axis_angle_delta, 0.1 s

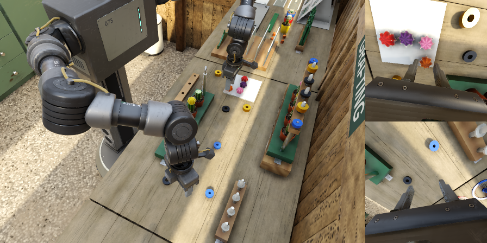R 604 -273 112, -1 0 -100, 95 -32 -1, 64. L 460 278 42, 0 0 -100, 11 -99 0, 39. Camera 818 -540 847, -38 49 -78, 79 61 0

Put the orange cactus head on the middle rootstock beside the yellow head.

right position: 0.0 0.0 0.0
left position: 0.0 0.1 -1.5; rotation: 0.41 -0.88 -0.22 0.1; gripper: 3.6
